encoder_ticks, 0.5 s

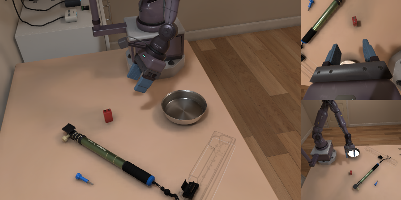R joints -24 30 -29 135 -62 24 -41, 296 -114 147, 10 -57 -82, -99 -16 0, 60. Camera 1048 -197 730, -74 12 -66, 20 98 -4
1770,2385,1720,3586,1341,2319,1584,60

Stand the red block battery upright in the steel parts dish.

1664,2605,1515,3584,960,2143,2006,60
